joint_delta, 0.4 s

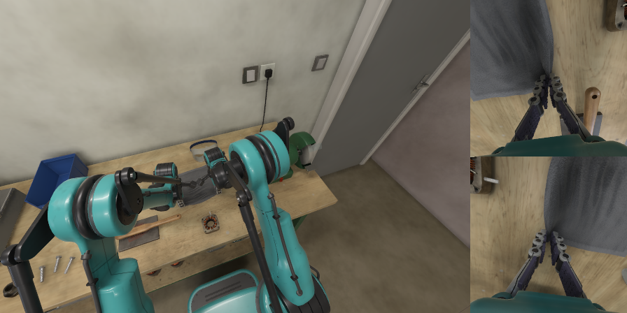R joints -8 39 147 0 90 -86, 529 -107 22, 0 0 -100, 100 7 0, 9. L joints -12 39 148 0 90 -74, 517 74 21, 0 0 -100, -100 -7 0, 4. Torso joints 213. Camera 48 -26 837, 61 -22 -76, -33 -94 0

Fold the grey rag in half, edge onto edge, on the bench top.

R500500504500500500495 L499502505500501501500
